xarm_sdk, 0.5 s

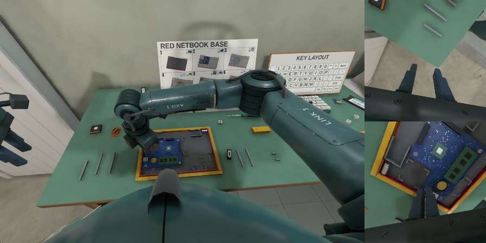R 380 97 858, 0 0 -100, -71 -70 0, 5. L 324 385 972, 0 1 -100, -95 -32 0, 34. Base. Head -5 48. Camera 108 -7 1298, 67 -6 -74, -9 -100 0
right.set_servo_cartesian([380.4, 97.3, 857.8, -179.8, -0.1, -45.6])
right.set_gripper_position(40)
left.set_servo_cartesian([324.4, 385.2, 971.7, 179.9, 0.3, -71.5])
left.set_gripper_position(259)
base.move(0.0, 0.0, 0.0)
head.move(-4.9, 47.9)

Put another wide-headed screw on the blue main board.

right.set_servo_cartesian([381.7, 95.3, 848.3, -180.1, 0.3, -45.1])
right.set_gripper_position(42)
base.move(-0.1, -0.1, 0.0)
